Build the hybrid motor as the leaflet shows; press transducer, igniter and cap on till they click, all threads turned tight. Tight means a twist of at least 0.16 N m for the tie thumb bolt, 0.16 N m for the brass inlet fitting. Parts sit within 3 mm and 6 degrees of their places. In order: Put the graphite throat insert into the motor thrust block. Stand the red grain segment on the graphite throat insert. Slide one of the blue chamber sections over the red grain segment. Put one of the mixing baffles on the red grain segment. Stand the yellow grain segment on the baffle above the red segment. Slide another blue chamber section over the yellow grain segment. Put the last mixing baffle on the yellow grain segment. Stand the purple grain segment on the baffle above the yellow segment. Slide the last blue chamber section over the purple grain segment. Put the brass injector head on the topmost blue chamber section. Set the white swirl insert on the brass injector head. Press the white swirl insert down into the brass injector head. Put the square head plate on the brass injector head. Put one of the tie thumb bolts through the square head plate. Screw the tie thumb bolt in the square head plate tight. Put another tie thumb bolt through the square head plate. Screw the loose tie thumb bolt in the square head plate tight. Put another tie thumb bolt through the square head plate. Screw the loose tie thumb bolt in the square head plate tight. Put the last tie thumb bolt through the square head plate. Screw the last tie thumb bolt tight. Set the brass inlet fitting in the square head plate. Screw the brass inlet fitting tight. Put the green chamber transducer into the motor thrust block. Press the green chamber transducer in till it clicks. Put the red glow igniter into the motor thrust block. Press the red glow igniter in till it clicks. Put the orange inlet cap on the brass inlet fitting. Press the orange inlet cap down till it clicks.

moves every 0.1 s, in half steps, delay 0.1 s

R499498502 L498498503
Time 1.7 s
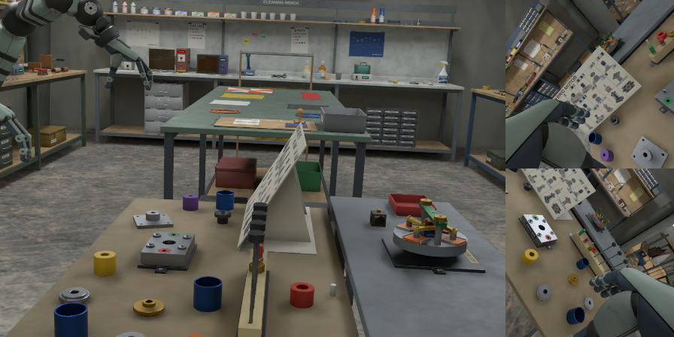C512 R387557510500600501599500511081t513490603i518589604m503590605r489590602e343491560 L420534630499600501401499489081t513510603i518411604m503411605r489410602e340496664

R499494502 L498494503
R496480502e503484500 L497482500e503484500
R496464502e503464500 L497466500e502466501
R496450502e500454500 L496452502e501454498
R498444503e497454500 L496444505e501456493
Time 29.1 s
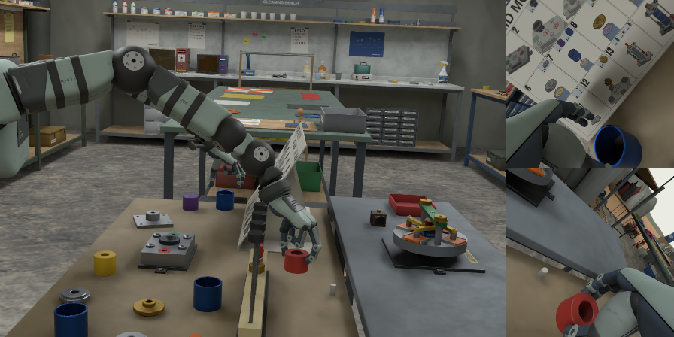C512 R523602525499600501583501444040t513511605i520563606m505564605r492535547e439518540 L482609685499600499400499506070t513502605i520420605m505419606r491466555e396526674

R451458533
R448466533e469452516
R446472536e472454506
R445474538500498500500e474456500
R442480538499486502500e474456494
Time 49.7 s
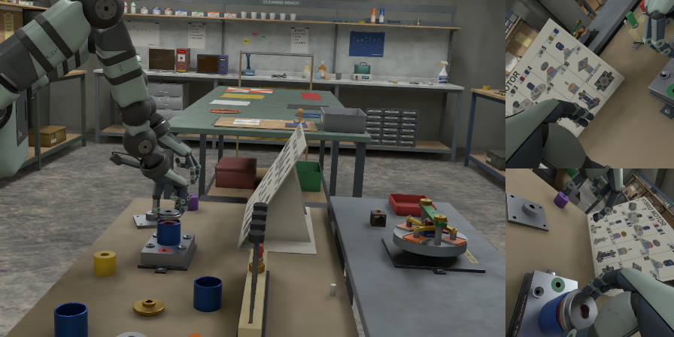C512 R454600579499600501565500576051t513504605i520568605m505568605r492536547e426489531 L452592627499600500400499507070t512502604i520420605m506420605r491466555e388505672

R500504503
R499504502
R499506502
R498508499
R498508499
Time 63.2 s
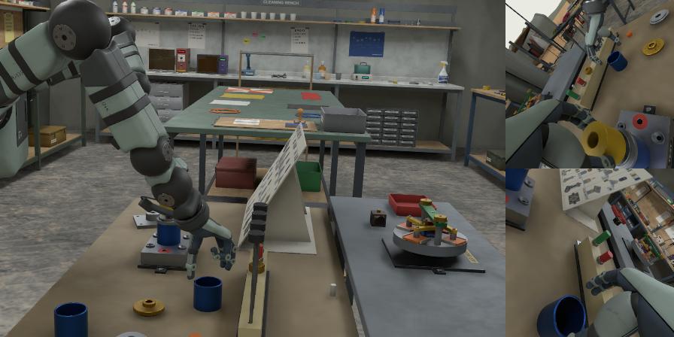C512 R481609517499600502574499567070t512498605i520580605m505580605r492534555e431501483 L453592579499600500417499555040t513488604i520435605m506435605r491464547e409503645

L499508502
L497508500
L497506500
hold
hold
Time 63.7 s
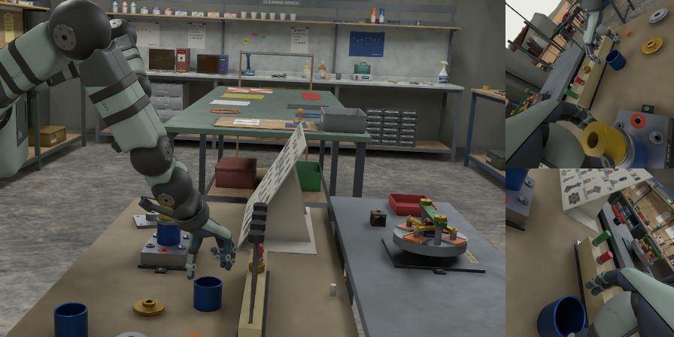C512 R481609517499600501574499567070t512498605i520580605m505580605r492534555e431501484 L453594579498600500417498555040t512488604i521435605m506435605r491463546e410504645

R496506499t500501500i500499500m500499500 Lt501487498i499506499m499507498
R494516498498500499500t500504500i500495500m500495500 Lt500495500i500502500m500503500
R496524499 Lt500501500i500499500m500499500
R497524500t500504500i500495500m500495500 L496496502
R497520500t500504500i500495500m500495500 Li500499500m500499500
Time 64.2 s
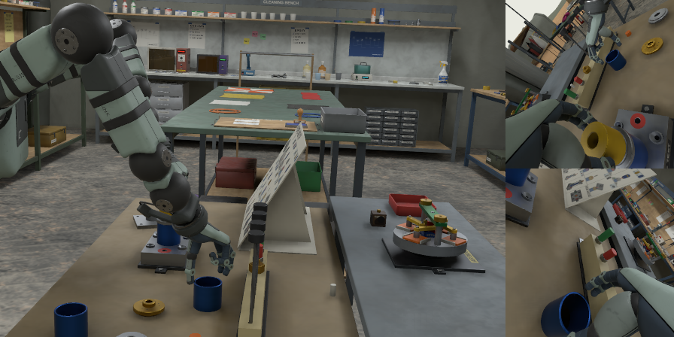C512 R480612516500600501574500567063t512501605i520576605m505577605r492534555e432503484 L453594579498600500417499555042t512489604i521435605m506434605r491463546e410504645

R497512500t500504500i500495500m500495500 L497492500t500501500i500499500m500499500
R497506500t500504500i500495500m500495500 L497474500t500502500i500497500m500497500
Rt500504500i500495500m500495500 L498450503t500506500i500493500m500494500r500501502e481478511
Rt500504500i500495500m500495500 L498432519t501508500i500491500m500491500r500502505
Rt500499500i500495500m500495500 L498428542i499492500r500502506
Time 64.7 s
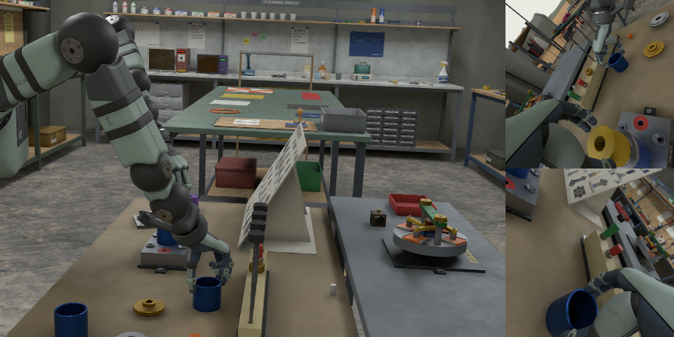C512 R480616516500600501574500567052t512506605i520570605m505570606r492534555e433506483 L453589579498600500417499555049t512492604i521431605m506430605r491464547e408501646

Rt500504500i500499500m500499499 L498452573r500502506
Rt501510500i500497500m500497499r500500498 L500486597r500501504
Rt501517499i499496500m500495499 L500508607r500500503
Ri499494499m500494499r500500497 L500516610
Rt501515498i499492499m500492498 L498520608e453538570
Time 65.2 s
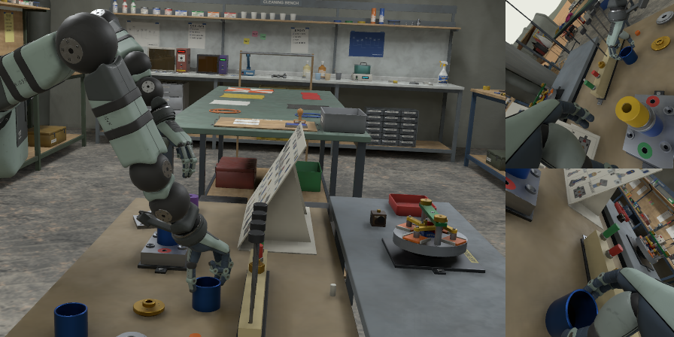C512 R480616516500600501574500567049t513507605i520568606m505568605r492534554e433506483 L454580598498600500417499555063t513498604i520423605m506423605r491466554e395499661

Rm500491498r500500498 L498522606
Rr500500498 L498526606
Rt500515499m500492499r500500498 L501528605
L501528605
R499494502500502500500r500500498 L499530604
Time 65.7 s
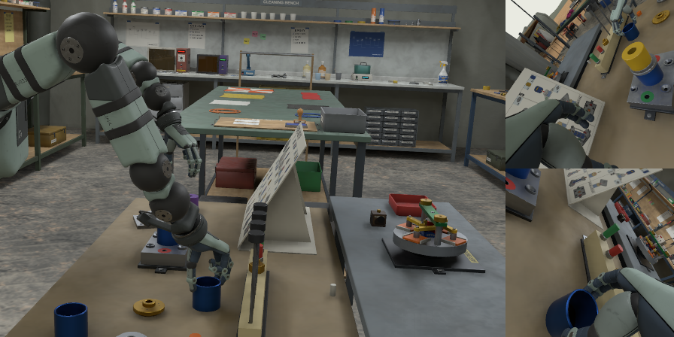C512 R480615516500600501574500567048t513508604i520568605m505568605r492534551e434506483 L455586626498600500417499555063t513498604i520423605m506423605r491466555e382508677

R498474503500510500500 L498532603
R495452506500518500500 L499534601
R487430520500522500500r500501498e469444511 L499536601e484536518
R479418537498522499500 L499538601e492536514
R473416553498522499500 L497542600e501530508
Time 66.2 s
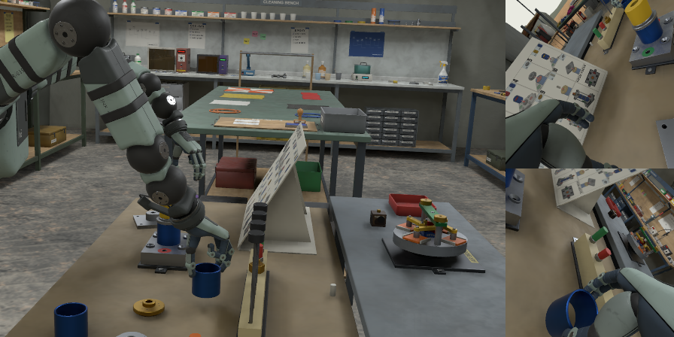C512 R480609517500600501580500560048t512508605i520568605m505568605r492534549e429498484 L456594651498600500417499555063t513498604i520423605m506423605r491466555e375516683

R472422562500522500500 L498544596500500497500
R469430568500522500500r500501499 L501546582
R467436571500522500500 L500542564
R464442574500522500500 L499536540
R463446575502522501500 L498526522
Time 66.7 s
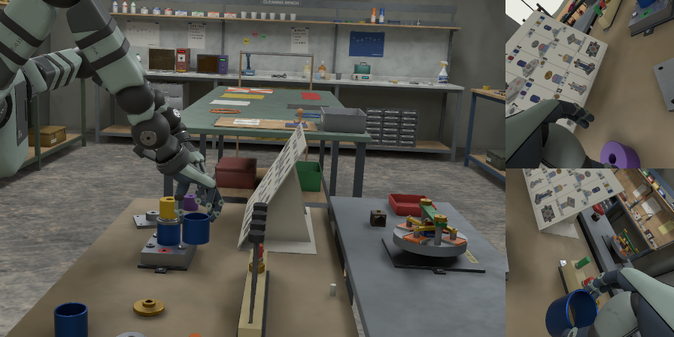C512 R473587535500600500591499541048t512508605i520567605m505568605r492535547e419480499 L456607677499600499417500555063t513498604i520423605m506423605r491466555e376524685

R462448580502522501500 L498514506
R461452581500522500500
R460460583500522500500
R460466586502522501500 L498496499
R460476589502522501500e474504561
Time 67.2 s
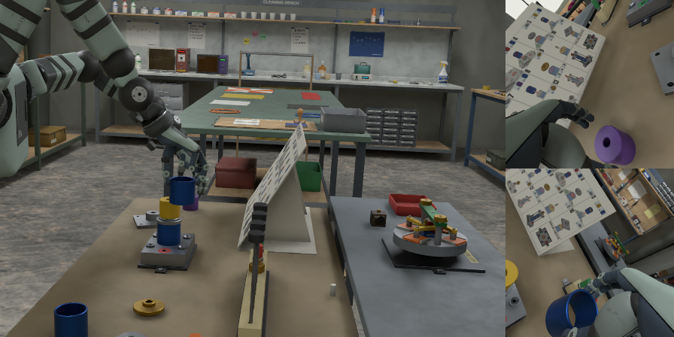C512 R463574557500600500597500523048t512508605i520567605m505568605r492536547e404471523 L456611680499600499417500555063t513498604i520423605m506423605r491466555e377526685

R462490587500522500500e502516545
R466512572503522500500e525526545
R475528554503522500500e537534547
R485532532500520500500e540534537
R493528512500516500500e536532526
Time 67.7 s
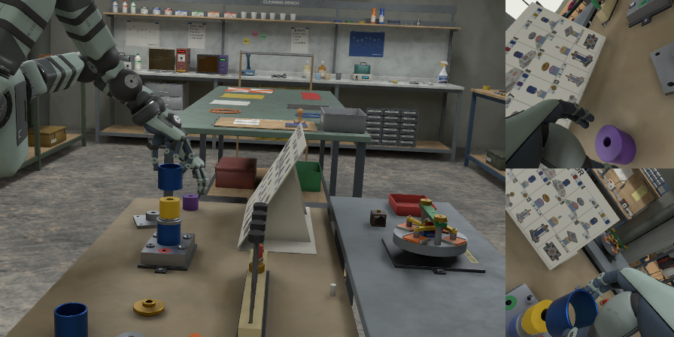C512 R455574578500600501600500503048t512508605i520567605m505568605r492536547e404475537 L456611680499600499417500555063t513498604i520423605m506423605r491466555e377526685

R497514500501510498500e521518512
R497504498
R495500496500500500500
R497498498
hold
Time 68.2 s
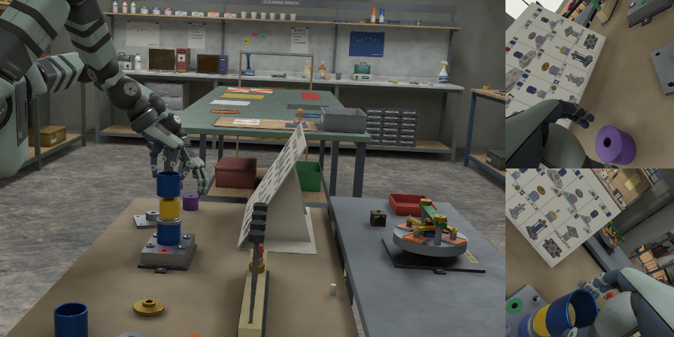C512 R454578580500600501600500494048t512508605i520567605m505568605r492536547e409479540 L456611680499600499417500555063t513498604i520423605m506423605r491466555e377526685

R500498497
hold
R499500494 L499496494
R499500492
L499496494
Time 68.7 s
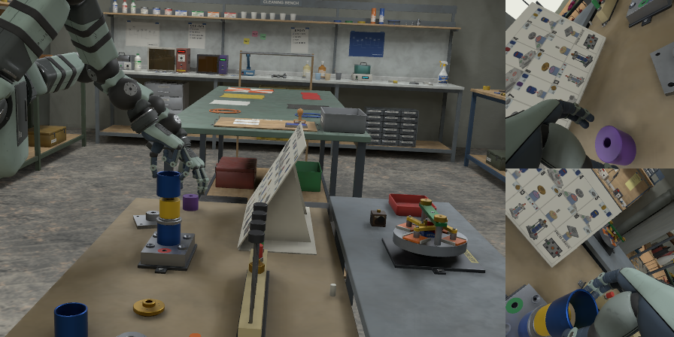C512 R454578579500600500600500495048t512508605i520567605m505568605r492536547e409479540 L456611680499600499417500555063t513498604i520423605m506423605r491466555e377526685

R498498496 L498498496
hold
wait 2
R501500498
R503502500
R502504501
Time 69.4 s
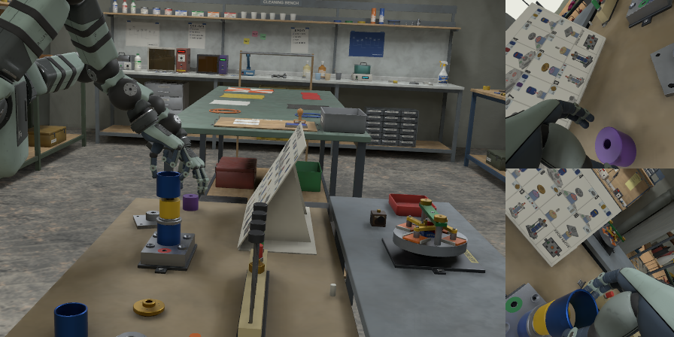C512 R454578579500600500600500495048t512508605i520567605m505568605r492536547e409479540 L456611679499600499417500555063t513498604i520423605m506423605r491466555e377526685

R500504500
R500506500
R498510499
R498510499
R498510496
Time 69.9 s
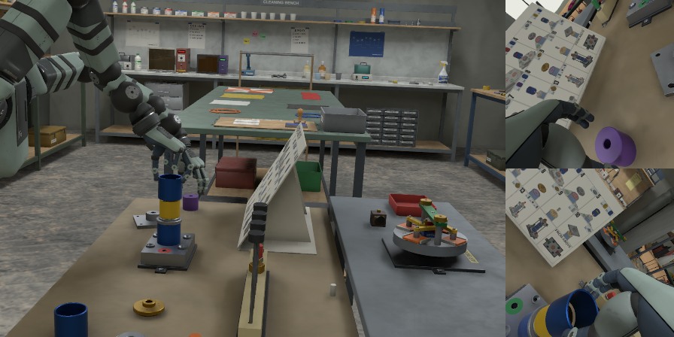C512 R455580580500600500600500495048t512508605i520567605m505568605r492536547e410480541 L456611679499600499417500555063t513498604i520423605m506423605r491466555e377526685

R498510496
R497510498
R498510499
R500510497
R500510497
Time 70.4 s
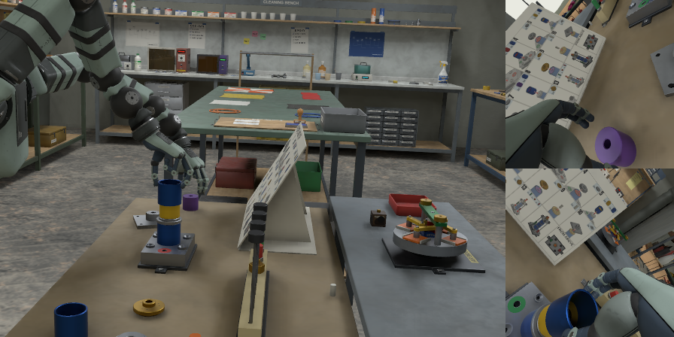C512 R455583580500600500600500495048t512508605i520567605m505568605r492536547e412482543 L456611679499600499417500555063t513498604i520423605m506423605r491466555e377526685

R497510498t502515498r500501500
R497510498e512512504
R498510496e518514499
R500510497e522516497
R500510497e518514499
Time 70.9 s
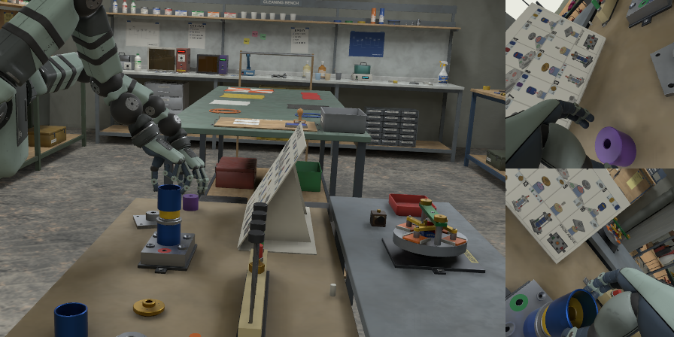C512 R454586579500600500600500495048t513508604i520568605m505568605r492536547e414484543 L456611679499600499417500555063t513498604i520423605m506423605r491466555e377526685

R498510499e513512503
R498510499
R497510498
R497510498
R498510499t500515499
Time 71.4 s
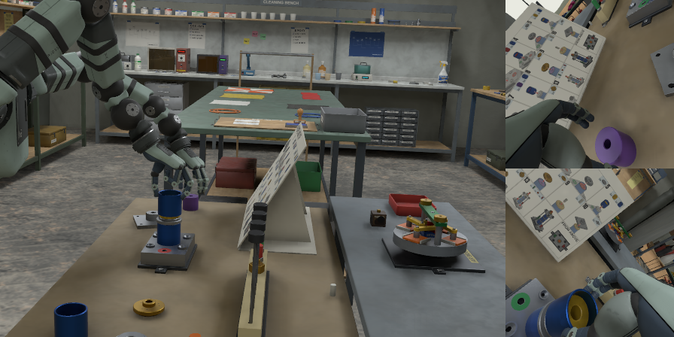C512 R455589579500600500600500495048t513508604i520568605m505568605r492537547e417486544 L456611679499600499417500555063t513498604i520423605m506423605r491466555e377526685

R498510499
R498508499e512512502
R498504496e515512497
hold
hold
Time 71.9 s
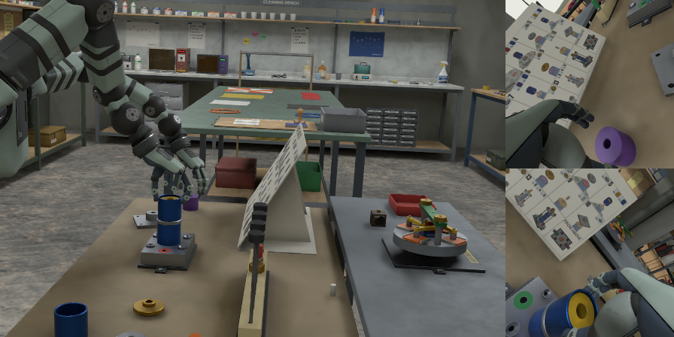C512 R455592580500600500600500494048t513507604i520567605m505568605r492537547e419489544 L456611679499600499417500555063t513498604i520423605m506423605r491466555e377526685

hold
Rt500511499i500495499m500495499
Rt500503500i500499500m500498500
R498498499t500499500i500501500m500501500
hold
Rt500499500i500501500m500501500
R497492498500502500500i500501500m500501500
R498472496500510500500t500497500i500504500m500504500
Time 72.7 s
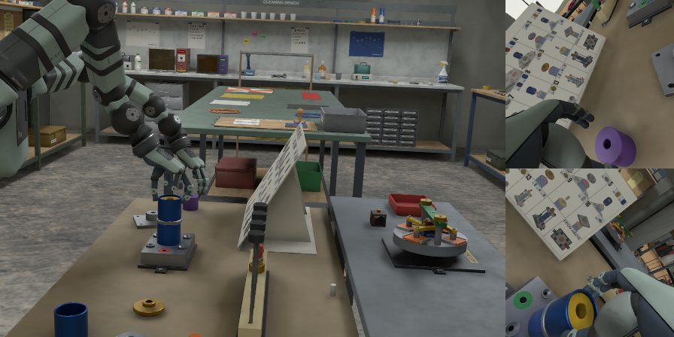C512 R455592580500600500600500495051t513505604i520569605m505569606r492537547e419489544 L456611679499600499417500555063t513498604i520423605m506423605r491466555e377526685

R498450493500520500500t500494500i500508500m500508500r500499503
R498436473501526498500t500491500i500511500m500510500r500499504
R498436448501526498500t500492500i500510500m500510500r500499504
R497464416500526500500t500496500r500499505
R498496396502524501500r500499504
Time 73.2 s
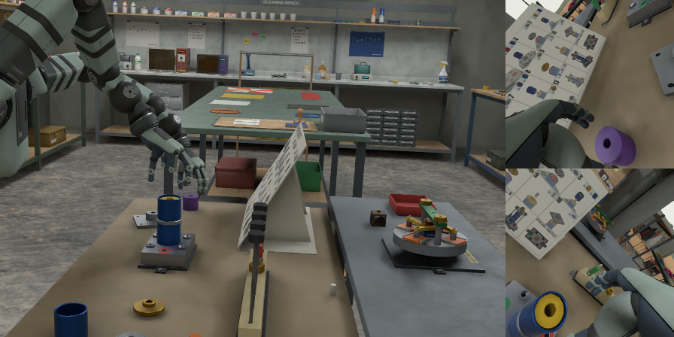C512 R454578572501600501597500476073t513496604i520581605m506581606r492535551e414481539 L456611680499600499417500555063t513498604i520423605m506423605r491466555e377526685

R500516388502524501500r500499504
R500524388500526500500
R496528389499526502500
R495530391499526502500e529514454
R497532391500526500500e531518451
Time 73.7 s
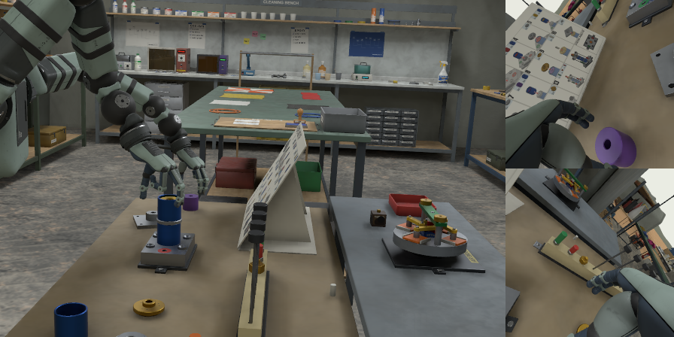C512 R454584544499600501589501454074t513496604i520583605m506583606r492534555e418479525 L456611679499600499417500555063t513498604i520423605m506423605r491466555e377526685

R499534389498524499500e531522451
R497536391500524500500
R498538393500524500500
R498540393500516500500
R498542393
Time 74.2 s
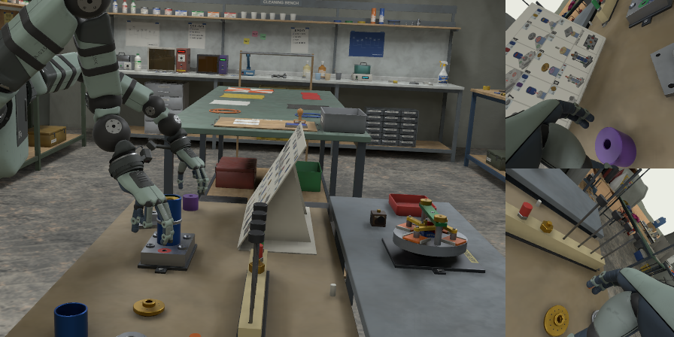C512 R453594515499600501576501435074t513496604i520583605m506583606r492534555e425485510 L456611679499600499417500555063t513498604i520423605m506423605r491466555e377526685

R496544395
R496546395e506548390
R497550398e492554381
R497554401
R499552415
